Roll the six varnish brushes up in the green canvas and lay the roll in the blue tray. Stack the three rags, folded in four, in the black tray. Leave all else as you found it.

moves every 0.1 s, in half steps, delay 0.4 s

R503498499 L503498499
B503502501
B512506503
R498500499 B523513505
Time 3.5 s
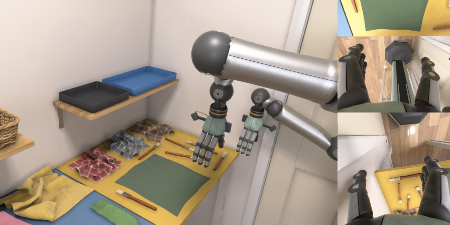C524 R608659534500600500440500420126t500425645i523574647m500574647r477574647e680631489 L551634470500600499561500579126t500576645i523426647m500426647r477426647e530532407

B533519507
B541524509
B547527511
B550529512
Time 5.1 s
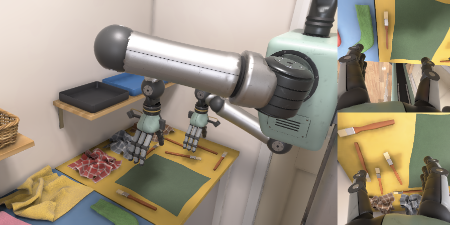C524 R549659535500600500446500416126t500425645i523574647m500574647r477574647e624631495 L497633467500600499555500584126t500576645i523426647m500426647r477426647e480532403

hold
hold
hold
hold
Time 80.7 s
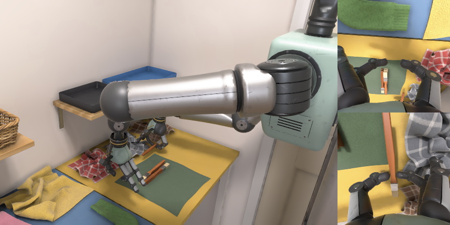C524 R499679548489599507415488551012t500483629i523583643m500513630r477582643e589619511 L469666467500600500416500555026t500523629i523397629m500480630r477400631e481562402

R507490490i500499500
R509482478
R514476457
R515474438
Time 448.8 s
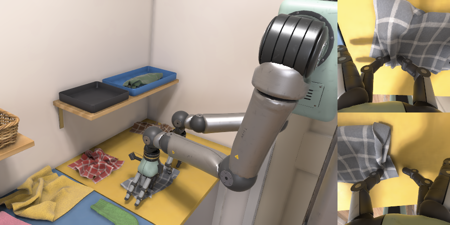C524 R523681512497600502559500581042t500467646i523602629m500527646r477603629e612608494 L497681475497600502556500583012t500517644i523400632m500487646r477403634e557609406

R508482502504500502500 L502482492501500503500i500497497
R508480502504500502500 L500480491503500504500
R513476505503498504500 L501474485504500505500
R519468508503498506500 L503468477503500506500i500497498
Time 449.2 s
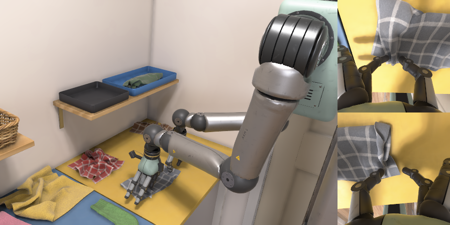C524 R523679512496600503559500581040t500470645i523602629m500527646r477603629e614608494 L497679474496600503556500583027t500523645i523400632m500479646r477401633e558609405

R527460510506496510500 L504460466504498509500
R534454509508496511500 L506454463506498510500i500496496
R536452510509496509500 L507452461508498511500i500498498
R533454511507496508500 L506456463506498510500
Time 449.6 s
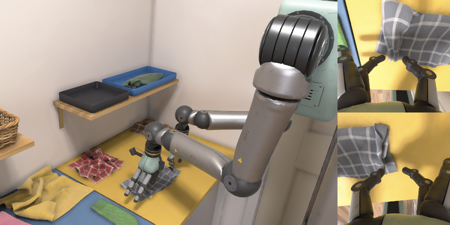C524 R525674513494600505559500581040t500470645i523602629m500527646r477603629e619609496 L497674471493600505556500583039t500529645i523401632m500473646r477398629e560610399

R523468508503496506500 L504468471503500506500
R515480506503498504500 L501480480503500504500
R507490504 L500490491
hold
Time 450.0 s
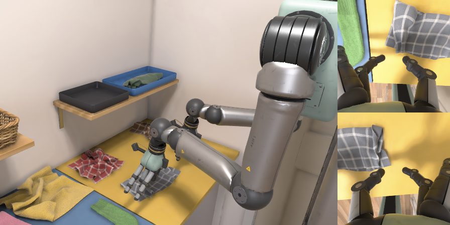C524 R532664515486598510556500583040t500470645i523602629m500527646r477603629e631610501 L498664464485598510555500584039t500530645i523398629m500473646r477397629e564610388

hold
R500498500t500504500m500497500 L499498502500504500500t500503500m500496500
R498498499t500503500 L496498503498510499500
R496500500t500509498i500497503m500487497r500498502 L491500509496518500500
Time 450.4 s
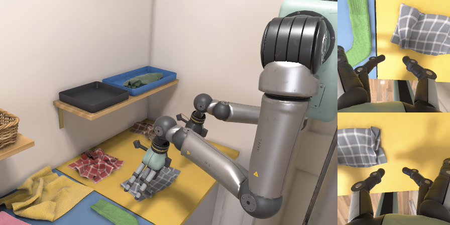C524 R535660517483598511555500583040t500470645i523602629m500527646r477603629e633609501 L498660460483598511555500584039t500530645i523397629m500473646r477397629e565610385

R493502501t500502500i500501500m500498500r500500499 L486500513496526500500
R490502502t500505499i500499500m500494499r500499500 L485502515494530499500
R487502502499500497500t500500501i500501499m500503502r500502498 L483502516494532499500
R486502501i500502498r500504496 L483502516494534499500
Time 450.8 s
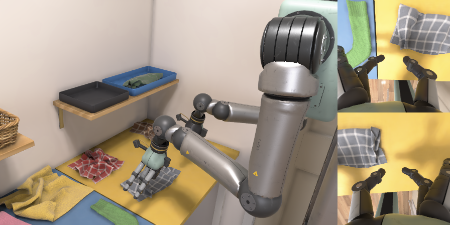C524 R534660517483598511555500583035t500472645i523602629m500525646r477603629e632609501 L497660461484598511559501581044t500532645i523397629m500470646r477397629e565610387

R486502501i500503498m500503501r500504496 L482500517494532499500
R487502500498500499500i500503497r500503497 L483500516491532500500
R487504500499500497500i500502498 L484500517491534500500
R486504501499500497500r500502498 L483502516494532499500
